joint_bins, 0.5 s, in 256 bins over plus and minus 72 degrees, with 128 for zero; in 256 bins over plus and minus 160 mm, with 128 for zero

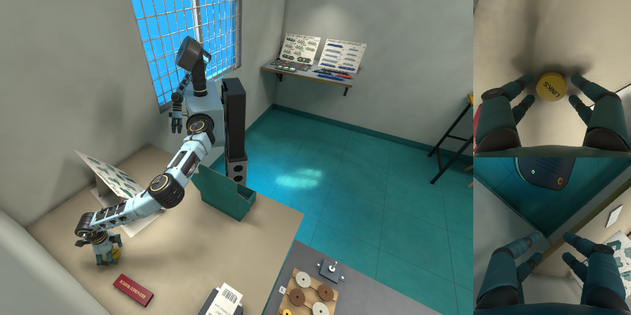R joints 38 119 -86 139 124 -29 -119, 237 -296 871, 17 54 -83, -27 83 49, 31, tips 19 -24 131, 19 24 131, -19 24 130, -19 -24 131. L joints 75 65 -97 69 92 -68 92, 493 479 820, 1 0 -100, -4 -100 0, 55, tips 18 35 131, 19 -36 131, -19 -36 131, -19 36 131. Torso joints 701. Base. Camera 67 971 1711, -14 -73 -67, -98 19 0

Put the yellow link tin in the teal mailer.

128 128 128 128 128 128 128 71 128 128 128 128 128 128 128 128 128 128 128 128 127 128 128 127 128 129 127 96 128 122 128 128 134 128 128 133 128 128 122 128 128 128 128 128
